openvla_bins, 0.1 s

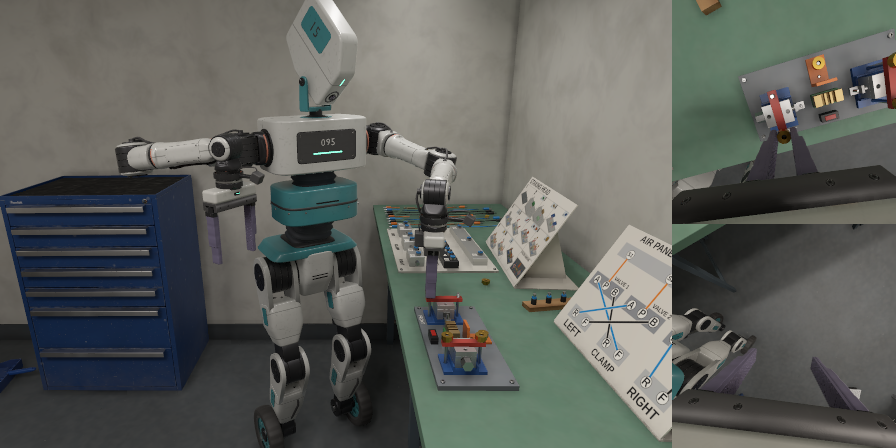R -251 70 1138, 1 96 29, -58 24 -78, 100. L 243 170 1177, 1 96 30, -16 29 -94, 23. Base. Camera 602, -2 -96 -29

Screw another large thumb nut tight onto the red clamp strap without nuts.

128 128 128 128 128 128 200 128 128 128 129 169 140 25 128 128 128
